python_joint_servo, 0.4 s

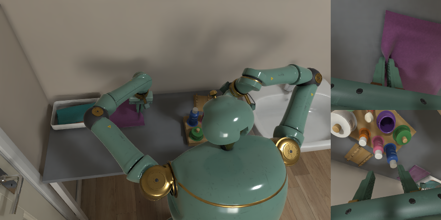R joints 139 43 -75 133 -102 104 -158, 408 -99 221, 32 26 -91, -64 77 0, 48. L joints -58 146 73 90 128 -100 76, 605 199 15, 2 8 -100, 15 99 8, 7. Torso joints 139. Base. Camera -149 337 996, 58 -21 -79, -27 -96 6
right.servo_j([2.433, 0.756, -1.303, 2.313, -1.775, 1.809, -2.749])
right.gripper.move(0.048)
left.servo_j([-1.017, 2.542, 1.281, 1.571, 2.230, -1.753, 1.333])
left.gripper.move(0.007)
torso.move(0.139)
base.move(0.000, 0.000, 0.000)

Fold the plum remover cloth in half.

right.servo_j([2.433, 0.754, -1.303, 2.312, -1.776, 1.809, -2.749])
left.servo_j([-1.017, 2.526, 1.290, 1.567, 2.244, -1.753, 1.304])
left.gripper.move(0.002)
